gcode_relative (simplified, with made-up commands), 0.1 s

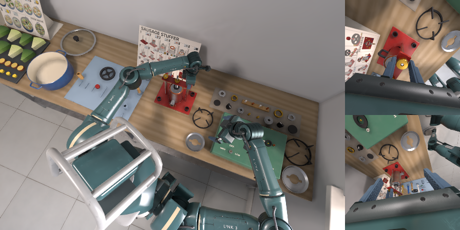R 441 -185 326, 10 41 -91, -100 2 -10, 110. L 600 85 234, -1 0 -100, -84 -54 1, 34. Base. Camera 125 -139 1081, 29 20 -93, 61 -80 2

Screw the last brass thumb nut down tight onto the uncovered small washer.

T2 G91 G1 X0.0 Y0.0 Z0.0 A0.0 B0.0 C0.4 S0.0
